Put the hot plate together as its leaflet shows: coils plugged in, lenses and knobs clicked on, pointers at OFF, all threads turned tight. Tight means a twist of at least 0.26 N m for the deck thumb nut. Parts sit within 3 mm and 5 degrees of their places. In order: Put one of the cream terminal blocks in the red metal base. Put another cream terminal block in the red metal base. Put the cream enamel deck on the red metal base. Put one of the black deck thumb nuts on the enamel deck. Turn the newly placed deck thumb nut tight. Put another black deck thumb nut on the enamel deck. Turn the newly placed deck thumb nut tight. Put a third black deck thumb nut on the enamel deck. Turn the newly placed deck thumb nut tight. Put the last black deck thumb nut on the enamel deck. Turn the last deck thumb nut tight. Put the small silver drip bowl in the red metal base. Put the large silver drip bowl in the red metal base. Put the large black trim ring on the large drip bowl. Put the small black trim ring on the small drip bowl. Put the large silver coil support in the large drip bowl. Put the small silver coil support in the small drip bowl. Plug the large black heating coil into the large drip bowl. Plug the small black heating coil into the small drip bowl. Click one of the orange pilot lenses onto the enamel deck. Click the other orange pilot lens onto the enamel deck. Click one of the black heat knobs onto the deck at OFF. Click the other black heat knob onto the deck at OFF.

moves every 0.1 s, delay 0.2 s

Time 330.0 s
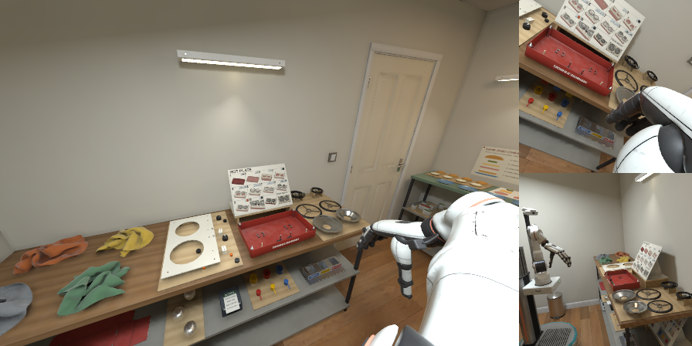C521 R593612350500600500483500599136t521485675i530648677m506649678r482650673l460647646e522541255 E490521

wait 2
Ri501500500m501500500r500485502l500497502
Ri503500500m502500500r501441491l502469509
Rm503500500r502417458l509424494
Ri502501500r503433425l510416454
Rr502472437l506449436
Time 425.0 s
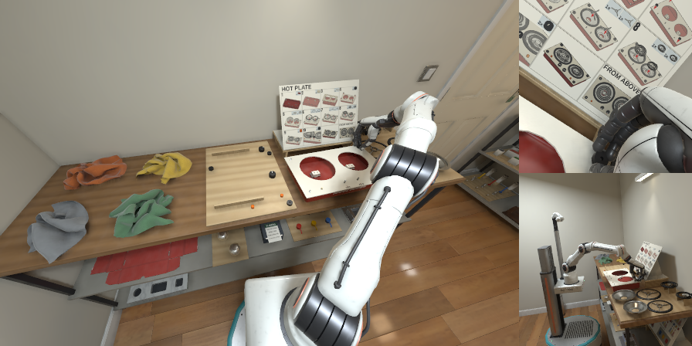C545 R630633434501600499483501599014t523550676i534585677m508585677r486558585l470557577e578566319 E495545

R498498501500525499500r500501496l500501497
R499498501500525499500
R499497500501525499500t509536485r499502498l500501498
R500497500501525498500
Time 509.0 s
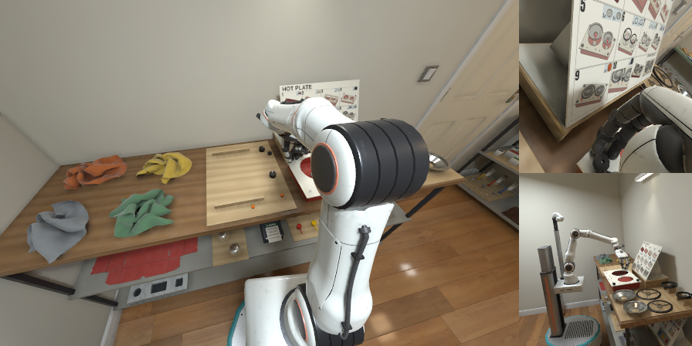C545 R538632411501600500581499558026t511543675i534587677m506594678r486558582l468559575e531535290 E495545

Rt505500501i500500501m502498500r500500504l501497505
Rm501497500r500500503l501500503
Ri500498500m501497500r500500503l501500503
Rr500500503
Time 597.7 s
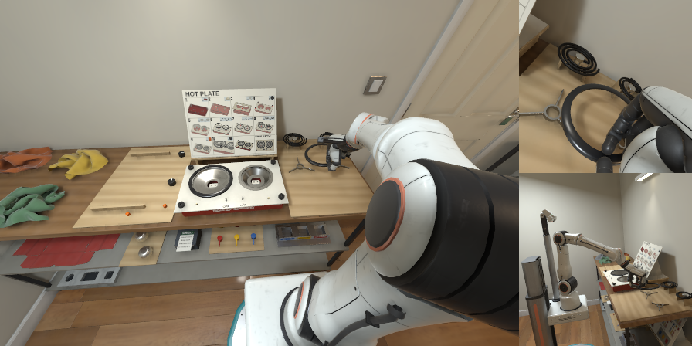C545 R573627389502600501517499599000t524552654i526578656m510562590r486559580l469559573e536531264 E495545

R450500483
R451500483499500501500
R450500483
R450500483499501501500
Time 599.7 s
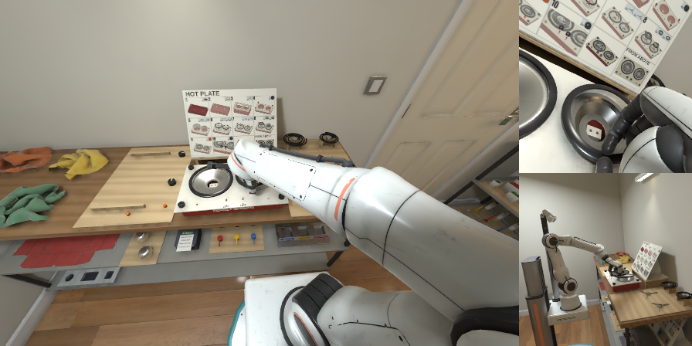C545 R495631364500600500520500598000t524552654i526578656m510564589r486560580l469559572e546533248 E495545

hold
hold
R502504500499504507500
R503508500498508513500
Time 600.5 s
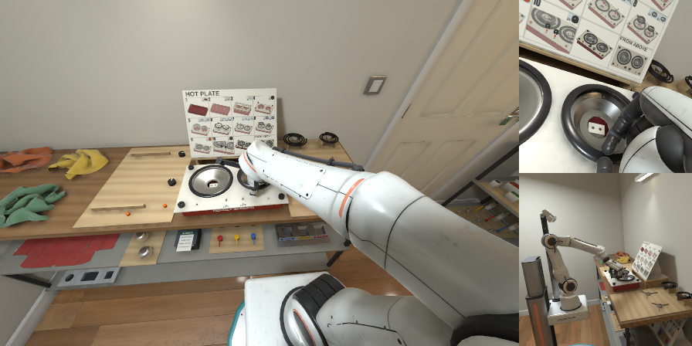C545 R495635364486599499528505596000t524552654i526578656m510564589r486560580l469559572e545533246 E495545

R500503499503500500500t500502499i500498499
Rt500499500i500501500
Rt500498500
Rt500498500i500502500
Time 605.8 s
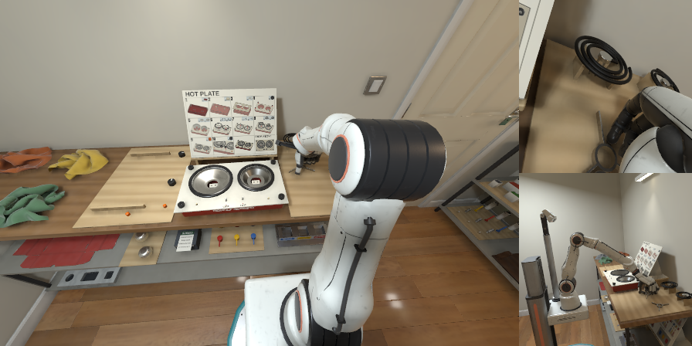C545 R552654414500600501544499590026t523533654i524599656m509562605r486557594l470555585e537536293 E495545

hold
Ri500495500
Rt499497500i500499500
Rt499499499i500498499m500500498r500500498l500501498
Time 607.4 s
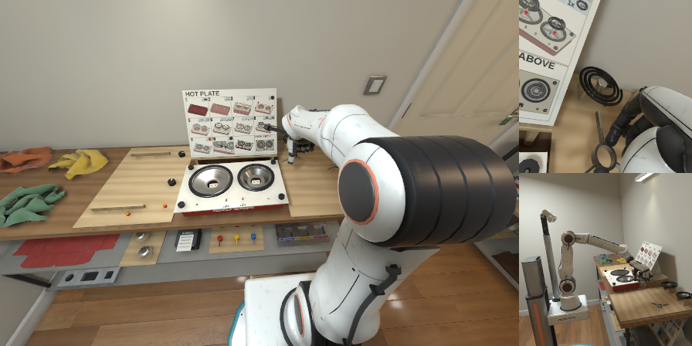C545 R537629405501600502544498590018t524539654i525594656m509563592r486559582l469559574e535532274 E495545

R455497477
R451501482499499500500
R450501485
R449501486
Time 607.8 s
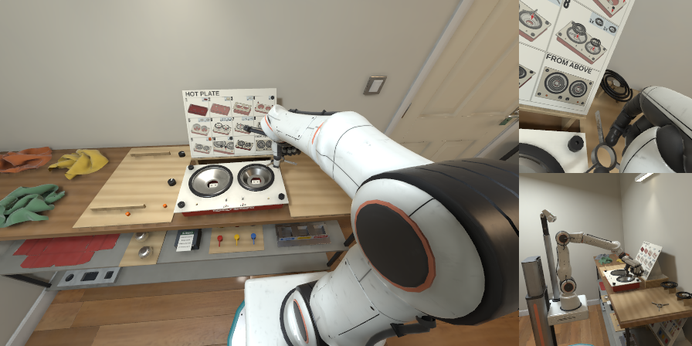C545 R518626394501600502543498590018t524539654i525594656m509564592r486560582l469559574e535531266 E495545

R449500487
R448500488
R449501489499499501500
R450502488
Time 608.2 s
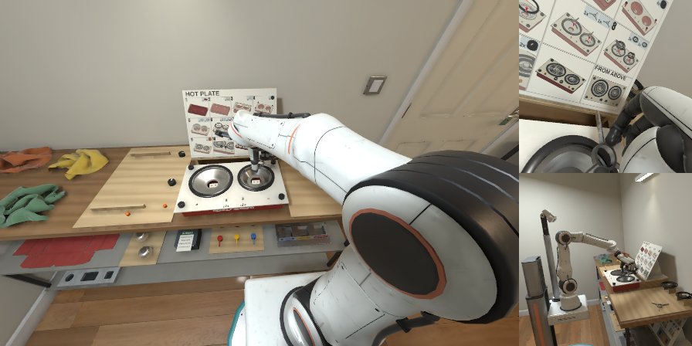C545 R495626389502600502542498591018t524539654i525594656m509564592r486560582l469559574e533531269 E495545

R449502488
R450503488499499501500
R449505487499498501500
R451506486
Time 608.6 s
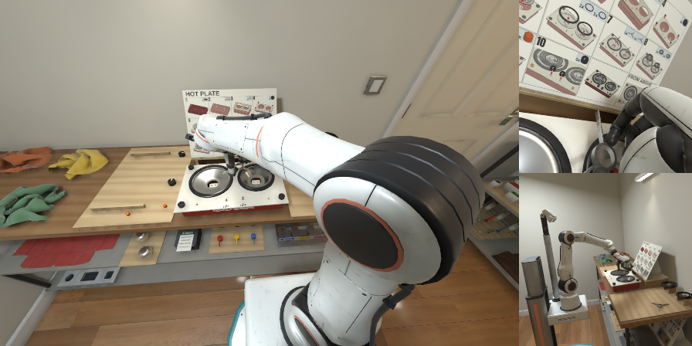C545 R473627384502600501542498591018t524539654i525594656m509564592r486560582l469559574e526532275 E495545

R453507486
R461508488
R473507491
R486503494
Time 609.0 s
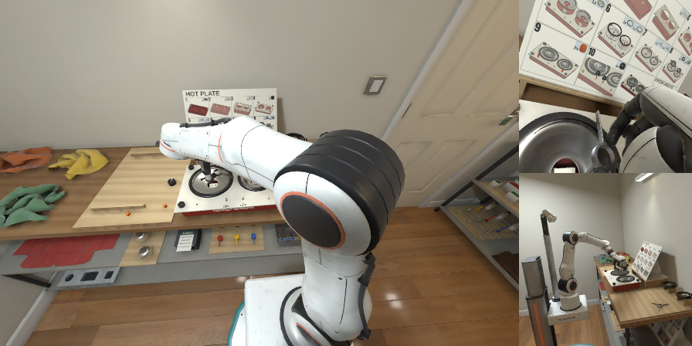C545 R453631378502600501541498591018t524539654i525594656m509564592r486560582l469559574e517535280 E495545

hold
hold
hold
R501499500500499501500
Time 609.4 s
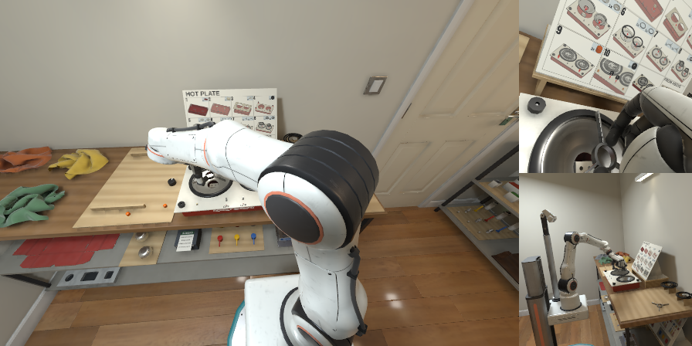C545 R449632377501600501541499591018t524539654i525594656m509564592r486560582l469559574e515535281 E495545

hold
R502504499499500503500
R501511499498501506500
R501514499497502506500
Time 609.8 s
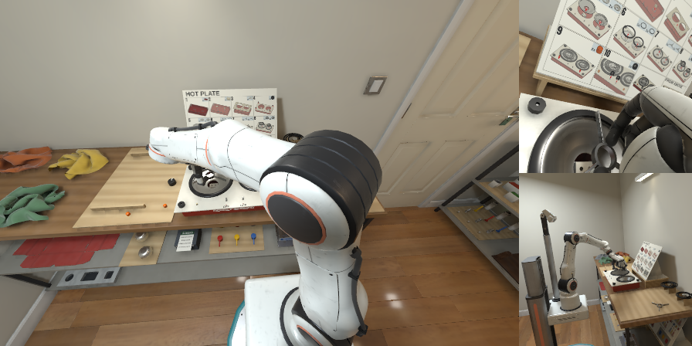C545 R449632377499600500540500592018t524539654i525594656m509564592r486560582l469559574e516535281 E495545

R502511499498501504500
R502506500
R503502501500500501500
R503501501501500500500
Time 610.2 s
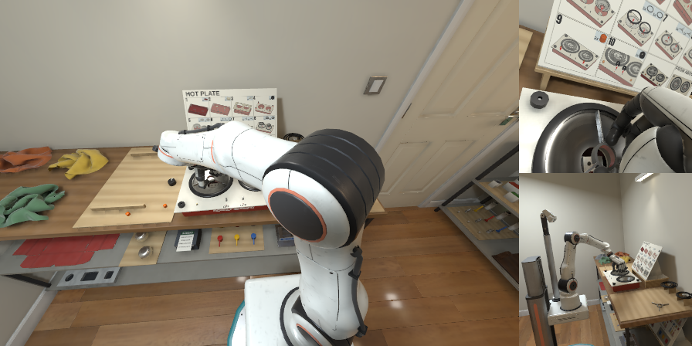C545 R449638376493600497541505591018t524539654i525594656m509564592r486560582l469559574e516535281 E495545

R502501499502500497500
R500501498504500495500
R499502499504500495500
R500502499503500496500t500502500i500498499
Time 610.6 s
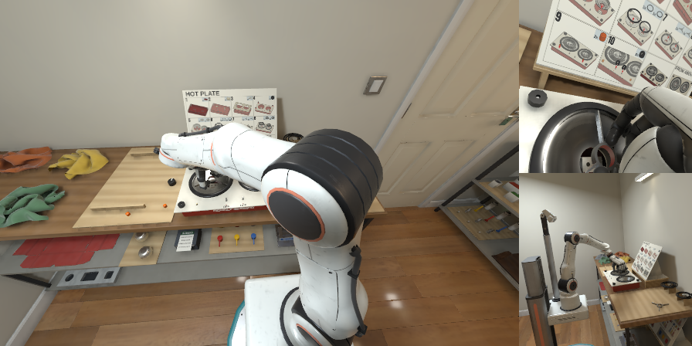C545 R449638377497600500541501591018t524539654i525594656m509564592r486560582l469559574e515535281 E495545

Rt499500500i500499500
R501499499500500500500t500499500i500501500
Rt500498500i500502500
hold
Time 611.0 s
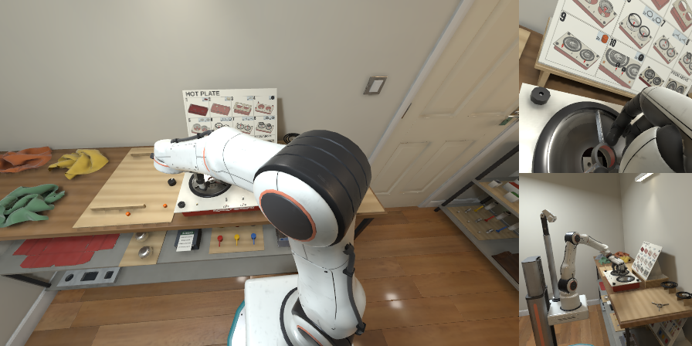C545 R449639377500600503541498591020t524538655i524594657m509564592r486560582l469559574e514536282 E495545

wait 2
Ri500501500m500499504r500499503l500499502
Rm500499508
Rm500500508r501496505l501496505
Rm500499508r501497505l501497505
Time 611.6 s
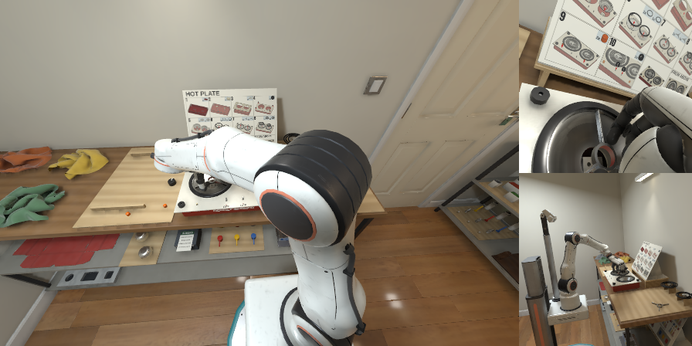C545 R449639377500600502541498591022t524536655i524597656m509562596r486559584l469558576e514536282 E495545

Rm500499506r500498504l501498504
Rr500500503l501500502
Rr500500503l501500503
hold
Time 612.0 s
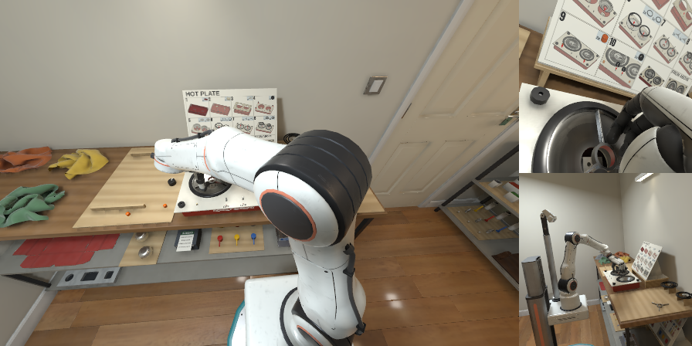C545 R449639377500600502541498591022t524536655i524597656m509562605r486555590l470555581e514536282 E495545

R502499500r499501502
Rl500501502
Rr500501502
Rr500501501
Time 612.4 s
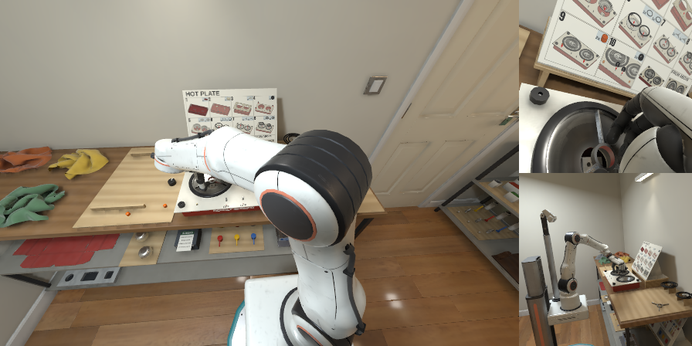C545 R449639377500600502541498591022t524536655i524597656m509562605r486556592l470555583e514536282 E495545

hold
R501497499
R501486499
R504476500t499497500i499503500
R521476504
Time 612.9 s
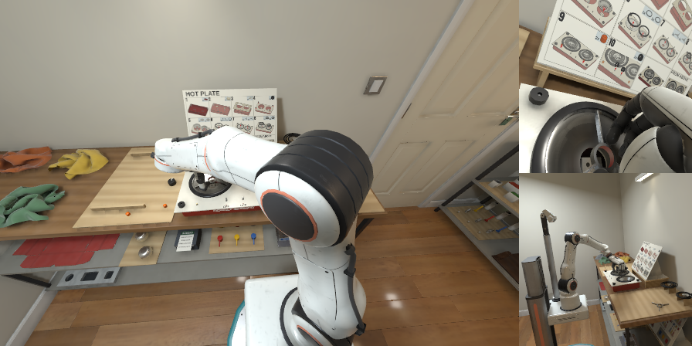C545 R449637377500600503541498591022t524536655i524597656m509562605r486557594l470556585e515535281 E495545

R538483509t500498500
R549489512500499500500
R552494513
R554496512500499500500
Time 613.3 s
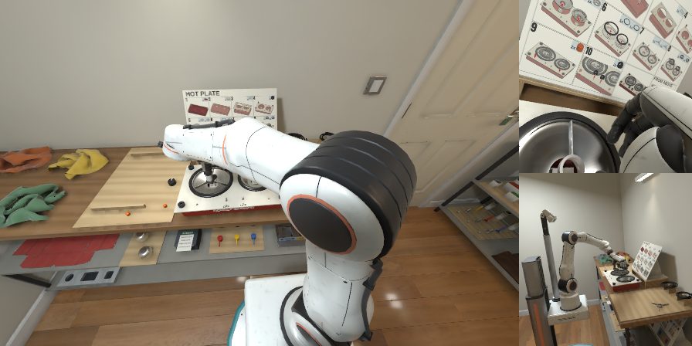C545 R460629380500600503541498591026t523534655i523600657m509562605r486557594l470556585e521533278 E495545

R553497512
R554497513500500499500
R553498513500500499500
R554498513500499499500
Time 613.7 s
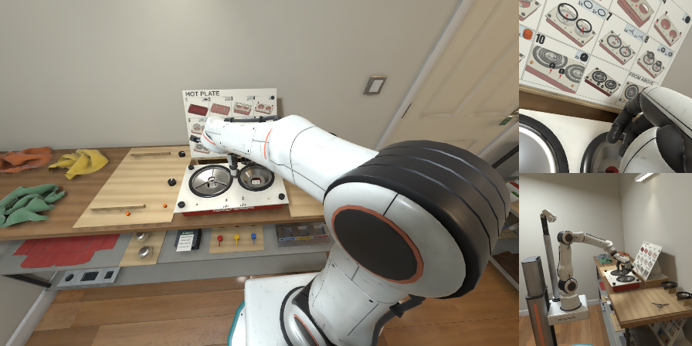C545 R486628386499600501539499592026t524534655i523600657m509562605r486557594l470556585e532531270 E495545

R554499512
R554499513
R553499513501500499500
R554500513
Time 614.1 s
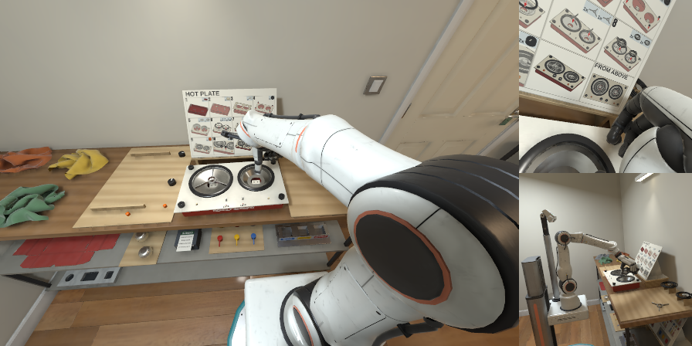C545 R509628392499600501538500593026t524534655i523600657m509562605r486557594l470556585e535531266 E495545

R553500512501500499500
R552499512500499499500
R553499513
R554499514
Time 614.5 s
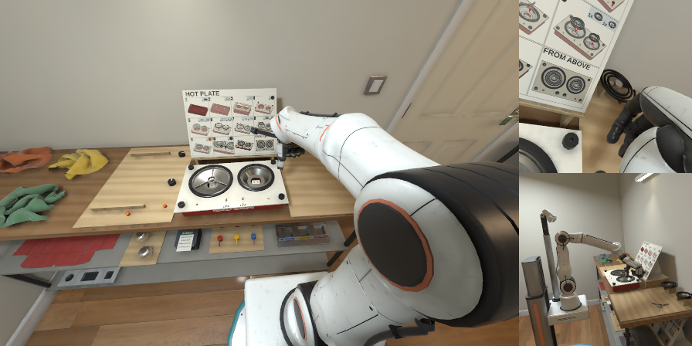C545 R530628397499600501537500593026t524534655i523600657m509562605r486557594l470556585e535531266 E495545

R553500513501500499500
R552501512
R553502513501500499500
R552505513501499499500
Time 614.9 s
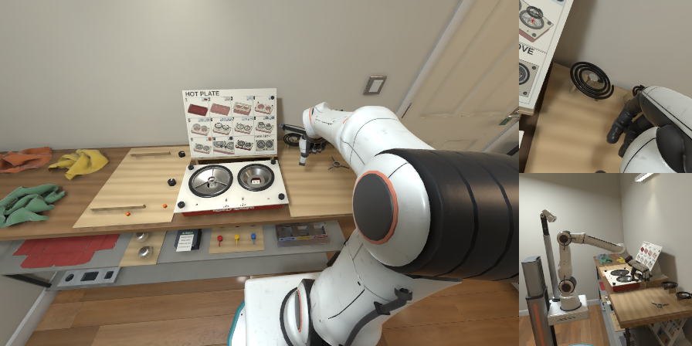C545 R556628404499600500536500593026t524534655i523600657m509562605r486557594l470556585e537532273 E495545

R552509513
R552513512500500499500
R551515512
R549519512501499499500
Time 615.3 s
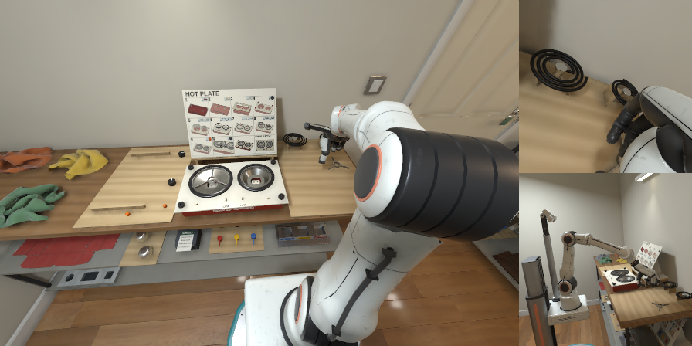C545 R576631409499600500535500594026t524534655i523600657m509562605r486557594l470556585e541533281 E495545

R546521511
R538520509
R529517507
R515510504
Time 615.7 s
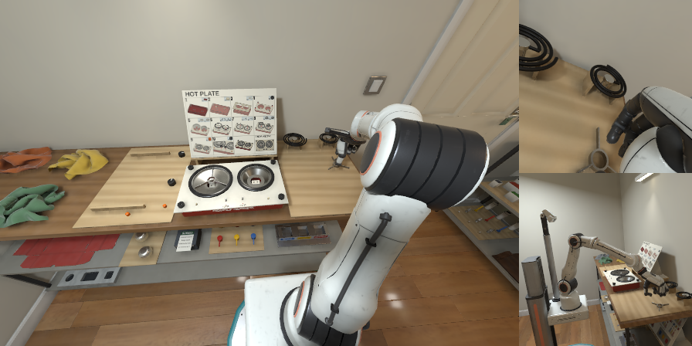C545 R599640414500600499534501594026t524534655i523600657m509562605r486557594l470556585e551538295 E495545

hold
hold
hold
R499499499500500500500
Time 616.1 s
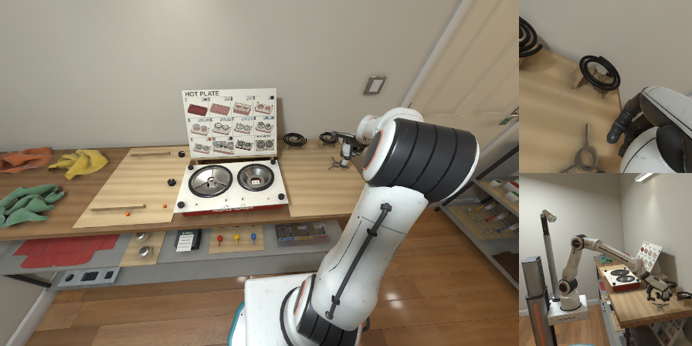C545 R603643416500600500534500594026t524534655i523600657m509562605r486557594l470556585e553539297 E495545

hold
R498504500500502500500
R495512503500506500500
R494517505500508499500
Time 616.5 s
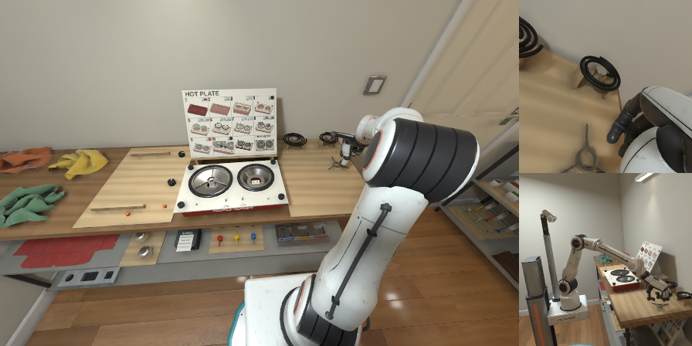C545 R602644416500600500535500594026t524534655i523600657m509562605r486557594l470556585e553540297 E495545

R496517503500506499500
R498515501
R499515500
R499511499
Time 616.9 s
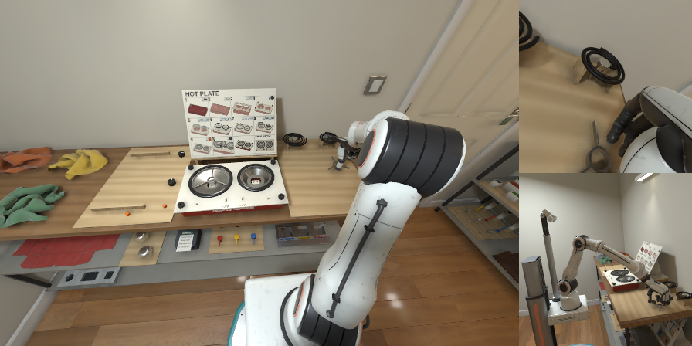C545 R601651417500600500543500590026t524534655i523600657m509562605r486557594l470556585e553541301 E495545

hold
R499502498
hold
Rt501507500i501496501
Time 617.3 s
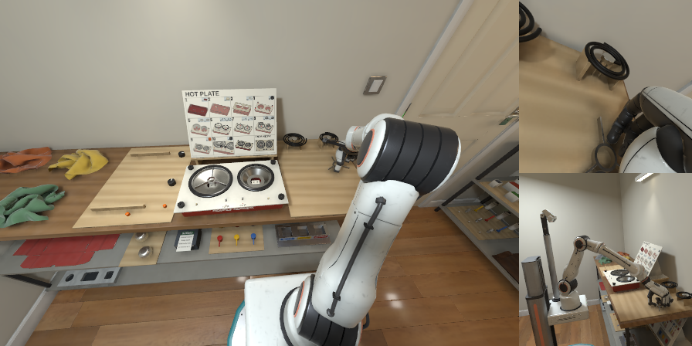C545 R601654418501600501542499591025t524534655i524599656m509562605r486557594l470556585e553542302 E495545

hold
Ri500496501
Rt500499500i500499501
Rt499499499i500499500r500500499l500500499
Rt499501499i500497499m500500496r500500496l500500496
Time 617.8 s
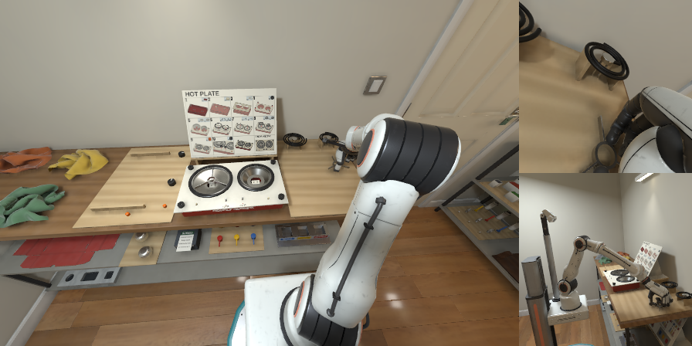C545 R601654418501600501543499591018t525539655i524596656m509562605r486557594l470556585e553542302 E495545

R499500498l501500496
R499496498t500503500i500497500m500500495r500500496l501501496
R499487498m500500495r500500496l501501496
R498477498t501503499i501497499r500500496
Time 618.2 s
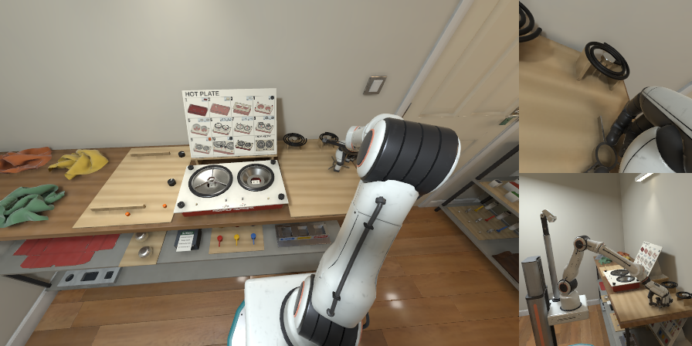C545 R601654418501600500543500591018t524539654i524595655m509562601r486557590l470556581e553541301 E495545

R489468495m500500496r500501496l500501497
R476463491m500500496r500501496l500501497
R465461488m500500496l500501497
R458464485m500501497r499502498l500501498
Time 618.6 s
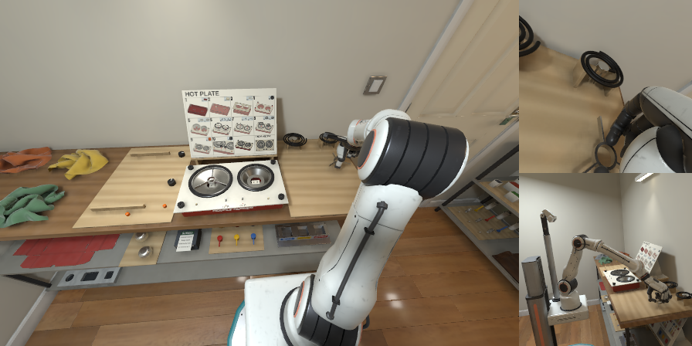C545 R597643416501600500543499590018t524539654i525595656m509562596r486557585l470557577e549538294 E495545

R454471483
R451478482
R449486482r500501499
R447493482499499501500
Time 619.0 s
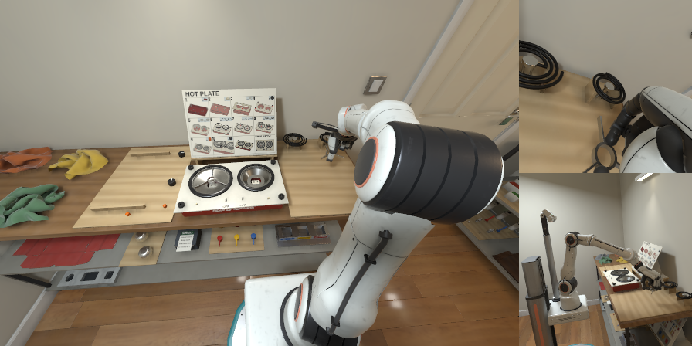C545 R579629410501600501543498590018t524539654i525595656m509563592r486559582l469559574e541533281 E495545

R448498481
R447500481
R447500481
R448500482
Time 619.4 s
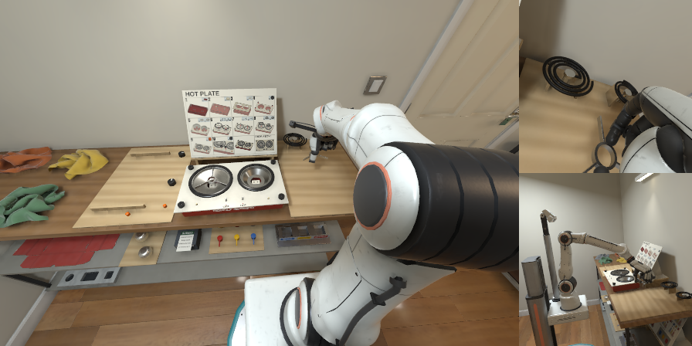C545 R556626402501600501542498591018t524539654i525595656m509563592r486560582l469559574e536531270 E495545

R448500482499499501500
R446501481
R446502481
R447504481498499501500
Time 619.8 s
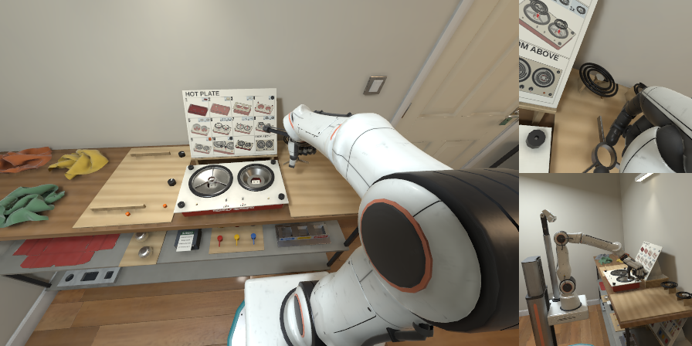C545 R533626395501600502542498591018t524539654i525595656m509563592r486560582l469559574e536531263 E495545

R447506481
R447508482
R454509484499499502500
R463509487
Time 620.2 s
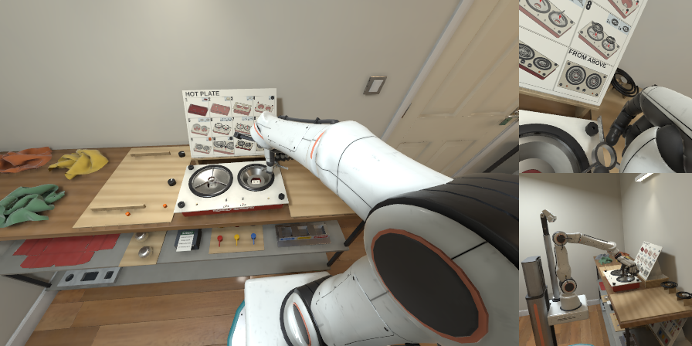C545 R510628386502600501541498591018t524539654i525595656m509563592r486560582l469559574e536531263 E495545

R476508491
R490504495499499501500
hold
hold
